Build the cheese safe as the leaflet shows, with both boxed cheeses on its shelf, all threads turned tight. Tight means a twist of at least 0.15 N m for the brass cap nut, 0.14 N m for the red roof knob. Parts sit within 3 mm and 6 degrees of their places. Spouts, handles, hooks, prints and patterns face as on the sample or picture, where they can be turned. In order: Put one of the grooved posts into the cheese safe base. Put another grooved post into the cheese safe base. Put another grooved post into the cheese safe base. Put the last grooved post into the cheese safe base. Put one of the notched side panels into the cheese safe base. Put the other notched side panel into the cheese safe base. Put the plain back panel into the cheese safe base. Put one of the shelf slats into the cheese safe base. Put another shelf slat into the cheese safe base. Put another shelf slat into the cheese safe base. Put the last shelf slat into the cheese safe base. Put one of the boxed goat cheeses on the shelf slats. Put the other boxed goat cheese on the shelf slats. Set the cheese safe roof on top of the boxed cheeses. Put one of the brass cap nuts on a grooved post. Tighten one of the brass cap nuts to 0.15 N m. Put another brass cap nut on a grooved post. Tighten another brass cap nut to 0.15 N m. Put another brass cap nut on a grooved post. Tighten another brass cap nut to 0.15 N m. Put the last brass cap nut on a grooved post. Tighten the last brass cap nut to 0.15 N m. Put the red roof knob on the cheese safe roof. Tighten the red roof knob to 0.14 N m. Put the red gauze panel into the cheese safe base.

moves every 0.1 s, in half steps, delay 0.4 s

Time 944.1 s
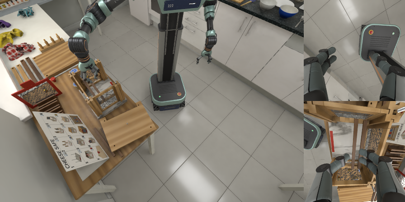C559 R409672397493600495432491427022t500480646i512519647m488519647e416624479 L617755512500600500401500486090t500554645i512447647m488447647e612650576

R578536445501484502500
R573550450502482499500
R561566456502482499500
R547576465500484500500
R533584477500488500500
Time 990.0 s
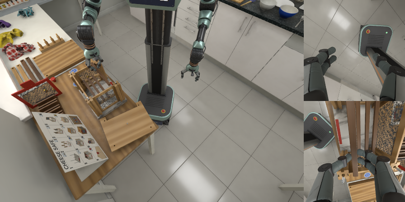C559 R407676422490599490422486439011t500486645i512513646m488514646e402625507 L570725441500600500402500520090t500554645i512447647m488447647e586620502

R501544502
R500544500
R500544500t500508497i500495498
R500540500
R500532500
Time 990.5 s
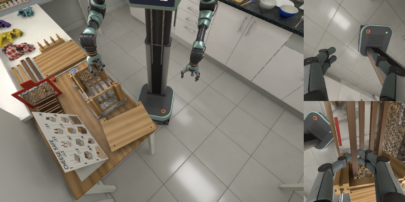C559 R408687422492599491422488439011t500486645i512513646m488514646e410629507 L570725441500600500402500520090t500554645i512447647m488447647e586620502

R502520499
R502512499
R500510500
R500508500
R500508500
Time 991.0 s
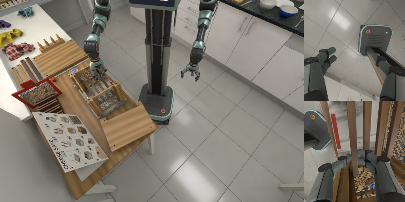C559 R407698422492599491422488438011t500486645i512514646m488514646e418632507 L570725441500600500402500520090t500554645i512447647m488447647e586620502

R500506500
hold
hold
R500498500t500503499i500497499m500497499
R500496500t500499500i500499500m500499500
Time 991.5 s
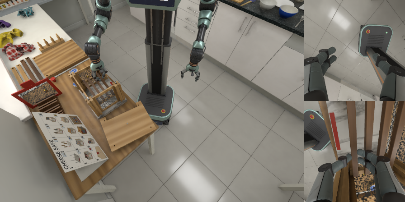C559 R407701422491599491422488439011t500486645i512514646m488514646e419633506 L570725441500600500402500520090t500554645i512447647m488447647e586620502

Rt500498500i500501500m500501500
Ri500502500m500502500
hold
hold
hold
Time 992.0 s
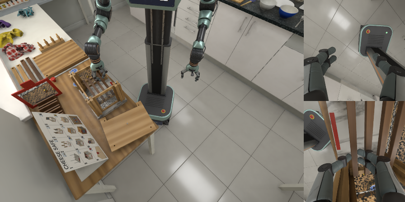C559 R407701422491599491422488439013t500485645i512514646m488514646e419633506 L570725441500600500402500520090t500554645i512447647m488447647e586620502

Rt500499500m500501500
R500500500t500498500i500501500
R498502501
Rt500498500
Rt500499500
Rt500499500
Rt500500501
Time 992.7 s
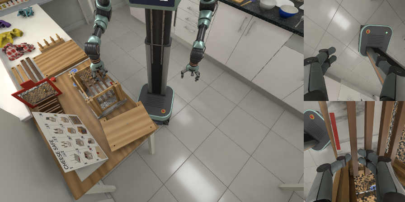C559 R407701422491599491422488439017t500483645i512517646m488517646e419633506 L570725441500600500402500520090t500554645i512447647m488447647e586620502

R502490499
R503474501
R502466504
R503466505
R504472503
hold
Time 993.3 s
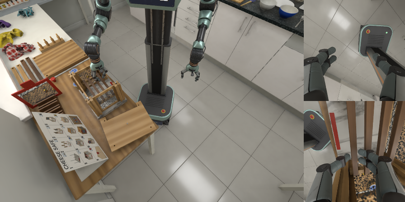C559 R407699422491599491422488439019t500481646i512517646m488517646e419633506 L570725441500600500402500520090t500554645i512447647m488447647e586620502

hold
R500500500
hold
R497490499t500492500i500509500m500509500
R492476493497500499500t500483500i500517500m500517500
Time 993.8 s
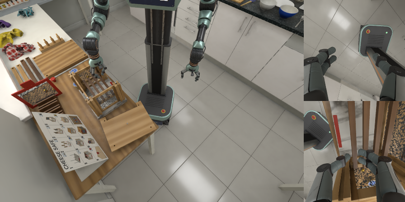C559 R408693423491599491422488439019t500482646i512517646m488517646e415631508 L570725441500600500402500520090t500554645i512447647m488447647e586620502

R488454486495502498500t500476499i500524500m500524500
R482428482495504498500t500477499i500523500m500523500
R475414486496502502500t500485500
R468410494500500504500
R449422501506502508500
R424456509512502514500
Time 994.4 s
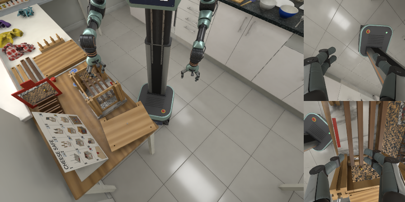C559 R406686421492599488421487440056t500462646i512535647m488535647e410629507 L570725441500600500402500520090t500554645i512447647m488447647e586620502

R408490513512502519500
R404512515510502520500
R405524516509502518500
R406530518508500516500
R406534523508498516500
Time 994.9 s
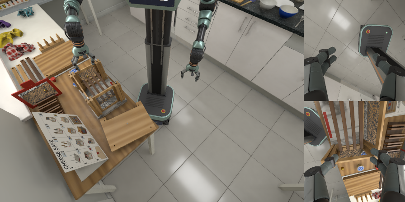C559 R391668421483598493422482440078t500452646i512547646m488547646e381607502 L570725441500600500402500520090t500554645i512447647m488447647e586620502

R409536528508498516500
R413538533509498513500
R415540541511498508500
R425542547511500504500
R428546552511500499500
